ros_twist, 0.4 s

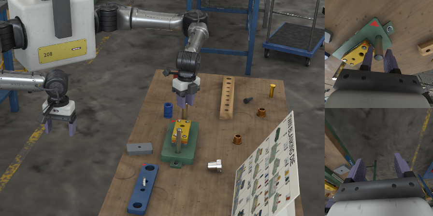R 494 -192 136, -1 0 -100, -68 -73 0, 72. L 539 294 124, 0 0 -100, -4 100 0, 30. Base. Camera 1833 -696 1003, -72 49 -49, 55 83 3

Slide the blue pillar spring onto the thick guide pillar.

right_twist: {linear: {x: 0.000, y: 0.000, z: 0.000}, angular: {x: 0.00, y: 0.00, z: 0.00}}
right_gripper: {position: 0.072}
left_twist: {linear: {x: -0.142, y: 0.010, z: -0.003}, angular: {x: 0.00, y: 0.01, z: -0.29}}
left_gripper: {position: 0.052}
cmd_vel: {linear: {x: 0.000, y: 0.000}, angular: {z: 0.000}}
